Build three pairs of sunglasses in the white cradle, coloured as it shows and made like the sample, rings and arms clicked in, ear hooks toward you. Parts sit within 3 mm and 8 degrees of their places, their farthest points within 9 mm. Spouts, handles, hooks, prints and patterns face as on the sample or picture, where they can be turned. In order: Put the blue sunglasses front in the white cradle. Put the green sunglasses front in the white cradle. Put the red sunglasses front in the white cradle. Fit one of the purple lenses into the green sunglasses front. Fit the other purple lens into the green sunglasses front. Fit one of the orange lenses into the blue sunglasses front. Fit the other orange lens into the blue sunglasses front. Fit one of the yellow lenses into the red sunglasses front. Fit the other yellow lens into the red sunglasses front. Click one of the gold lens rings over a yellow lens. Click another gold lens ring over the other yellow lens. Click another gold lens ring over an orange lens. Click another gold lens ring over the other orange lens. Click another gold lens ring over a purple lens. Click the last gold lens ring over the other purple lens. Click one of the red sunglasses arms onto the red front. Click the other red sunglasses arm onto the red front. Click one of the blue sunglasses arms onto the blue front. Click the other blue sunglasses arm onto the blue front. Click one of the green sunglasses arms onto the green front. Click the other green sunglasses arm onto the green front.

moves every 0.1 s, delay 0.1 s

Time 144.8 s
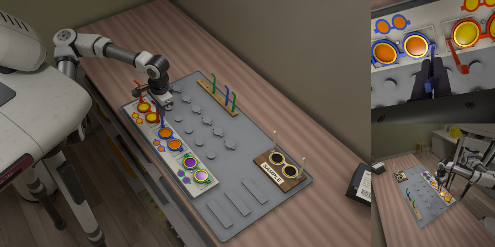C550 R475755480500600500444500583005e392701517

hold
R500501500
hold
R500502500
R500502500
R500503500
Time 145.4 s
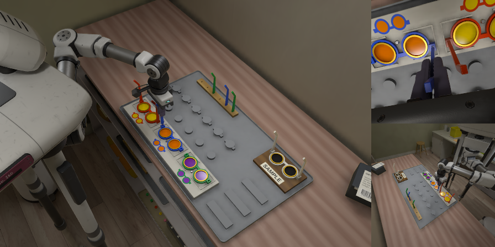C550 R475755481500600500444500583005e392701517

R500504500
R500504500
R500504500
hold
hold
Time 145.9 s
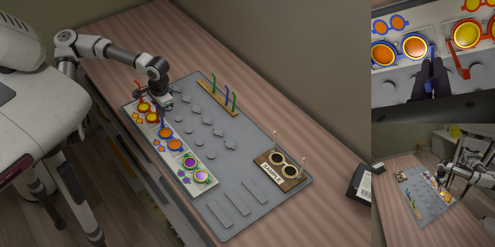C550 R474757481500600500444500583005e392702517

hold
R500507500
R500514500
R500515500
R500518500
R500519500
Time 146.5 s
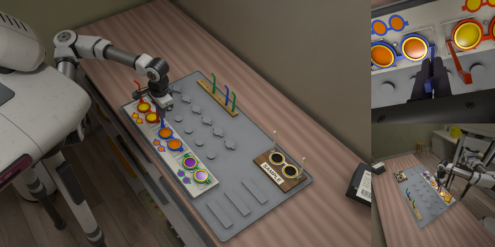C550 R474758481500600500444500583005e392703517

hold
hold
R500510500
R500502500500500501510
R500501500500500500508
hold
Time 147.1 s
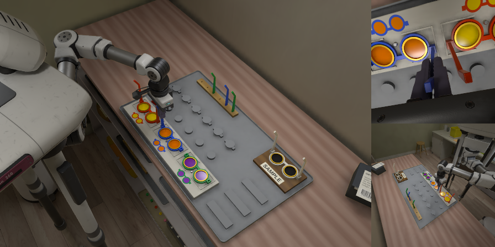C550 R475758481499600500444500583005e392702517

hold
R500498500
R500493500
R500486501
R503474502
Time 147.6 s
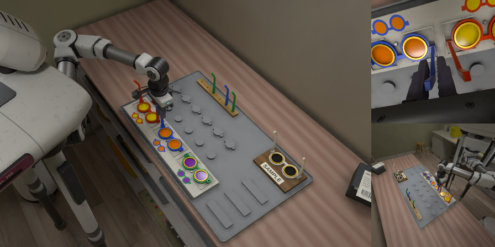C550 R474756481500600500444500583013e392702517

R507464505
R516462510
R527467516500500501507
R538478521
R546489524
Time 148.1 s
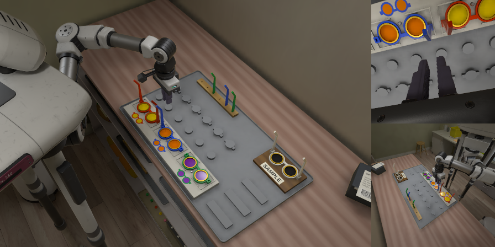C550 R483740486499600500444500583013e397694516

R550497525
R551500524
R551501523501499499500
R552502523
R552502522
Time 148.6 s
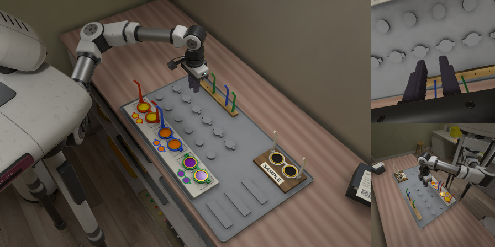C550 R508738498499600499443500582020e419693515

R552502522
R551502522
R548502521
R540504517
R530507513
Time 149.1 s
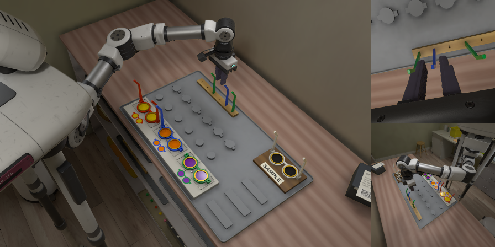C550 R533738509500600499443501582020e443694508

R517510509
R508511505
R502507502
hold
R500501500
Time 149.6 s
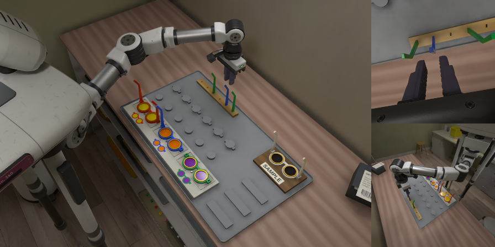C550 R540742512500600500443500582020e451696504

hold
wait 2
R500513500
R500527501
R499533501
R500529501
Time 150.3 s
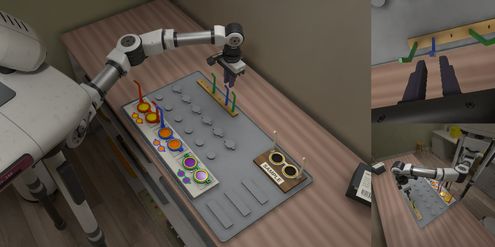C550 R540747512500600500443500582020e451699505

R500526500
R500523499
R500519499
R500513500
R500507500
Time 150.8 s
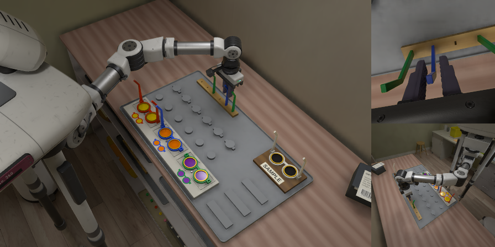C550 R540760512500600500443500582020e450705506

hold
hold
R500500500500500500480
hold
hold
hold
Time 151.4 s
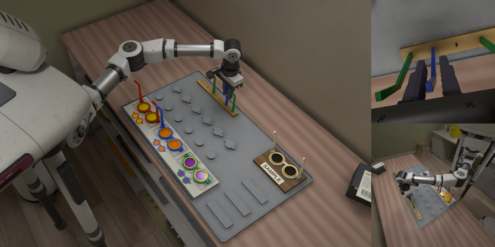C550 R540762512500600500443500582017e450706506

hold
hold
R500496500
R500490500
R498481498
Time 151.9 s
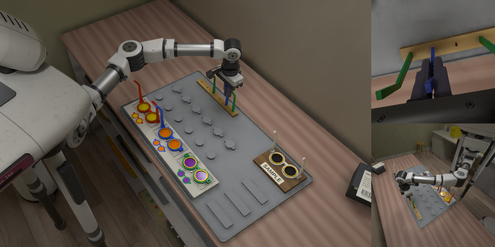C550 R540761512500600500443500582005e450706506

R494473493
R487472484
R478481472
R471491463
R467497457
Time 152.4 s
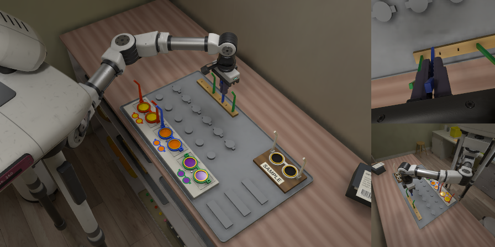C550 R533750504501600501443500582005e445700508

R465499454
R464500454
R463500454
R463500453499501501500
R464500453
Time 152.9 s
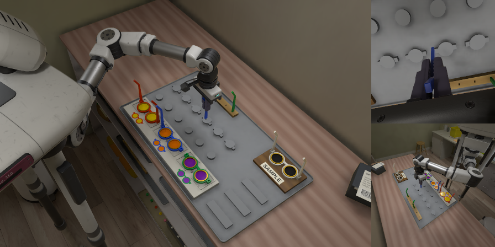C550 R515750481500600501443500582005e432697513

R464500453
R465500454
R467500457
R473503465
R481508475
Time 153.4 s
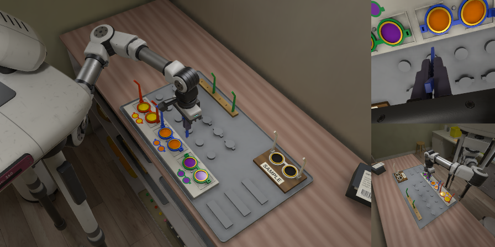C550 R498750458500600501444499583005e427695514

R489512485
R495513494
R499510498
hold
hold
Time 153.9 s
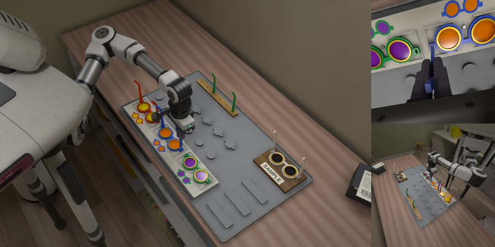C550 R494755452500600500444500583005e428696514

hold
R500501500
R500501499
R500502499
R500502499
R500503500
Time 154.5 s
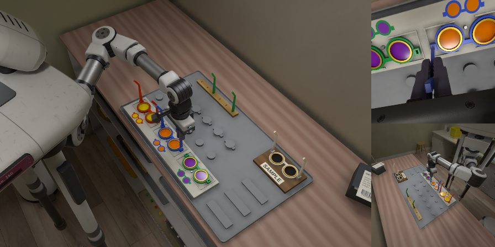C550 R494755452500600500444500583005e428696514

R500503500
R500504500
R500504500
R500504500
hold
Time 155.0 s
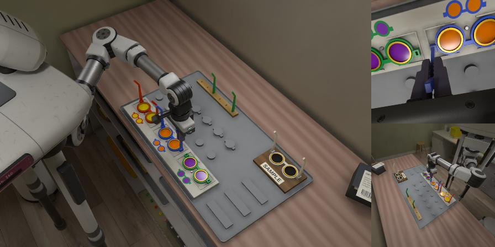C550 R494757452500600500444500583005e428697514

hold
hold
R500507500
R500513500
R500516500
R500519500
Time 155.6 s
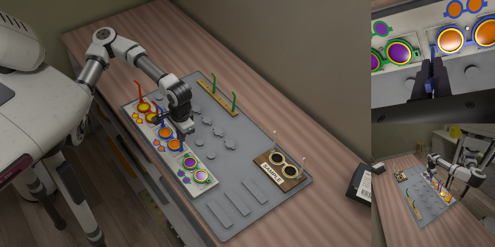C550 R494758452500600501444500583005e429698514

R500519500
hold
hold
R500510500
R500503500499500500510
R500501500499500500508
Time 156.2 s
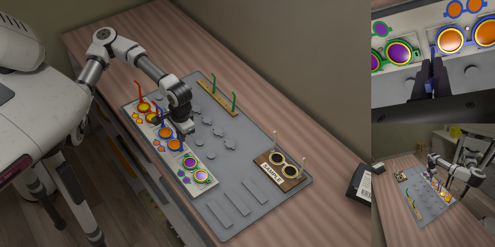C550 R494758452500600501444499583005e429697514

R500501500
hold
R500499500
R500494500
R501486501
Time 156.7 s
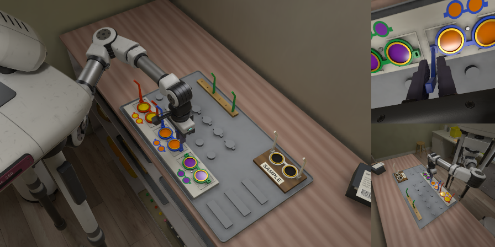C550 R494758452500600500444500583013e429698514

R503473503
R506463506
R514461514
R522467524500500500507
R527479536
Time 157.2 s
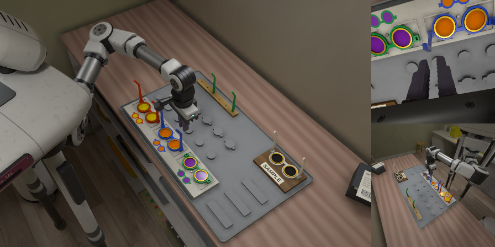C550 R498742456500600500444500583013e428692513

R527490545
R525497550
R523500552
R521501553
R519501554
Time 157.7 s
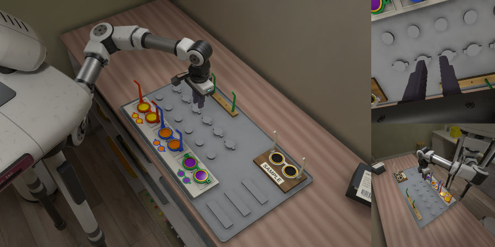C550 R510738480500600499444500583020e428692513

R517501554501499500500
R517501554
R518501554
R518501554
R518501553
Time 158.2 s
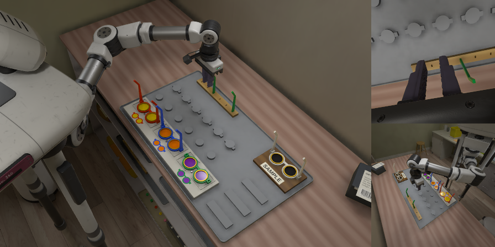C550 R519738508500600500443500582020e430695513

R517501551
R515504542
R512507531
R509509518
R504510508
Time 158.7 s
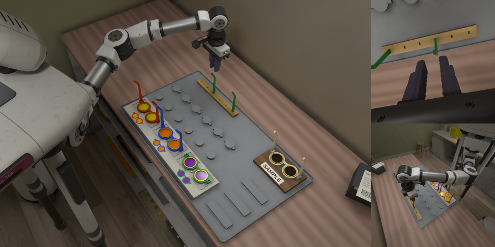C550 R527740529500600500443500582020e440696510

R502507502
hold
hold
hold
R500513500
R500527500
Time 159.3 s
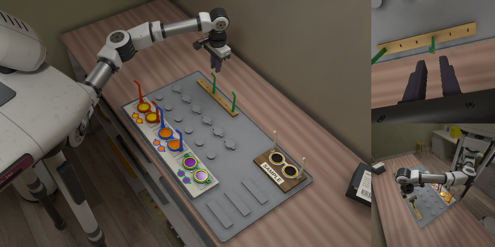C550 R527742530500600500443500582020e441698509

R500533501
R500530500
R500526500
R500523500
R501518500
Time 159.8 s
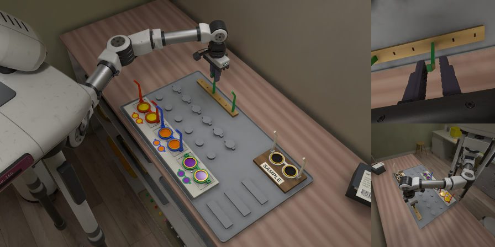C550 R527756530500600500443500582020e440705511

R500514499
R500507499
R500502500
hold
R500500501500500500480
hold
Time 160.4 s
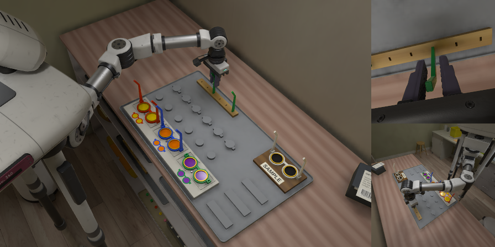C550 R527762530500600500443500582020e440707511

R500500500
hold
hold
hold
R500496500
R500490500
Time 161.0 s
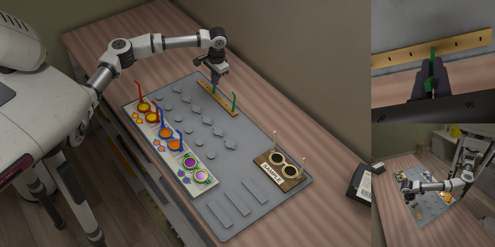C550 R527762530500600500443500582005e440707511

R499480497
R497472490
R493472478
R489481465
R486492454
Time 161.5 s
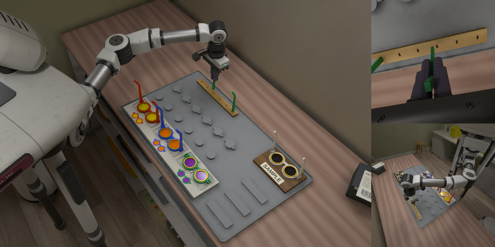C550 R526752526500600500443500582005e438702512

R484498446
R484499443
R484499442
R484500441e497501501
R484501441499499500500
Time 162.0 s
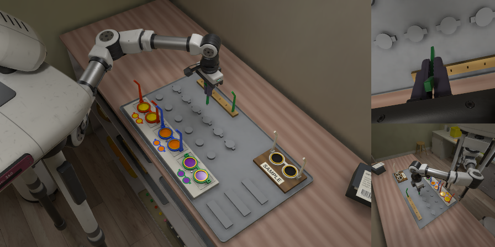C550 R519749499500600501443499582005e430699514

R484501442
R484500442
R483500442
R481500442
R480500445
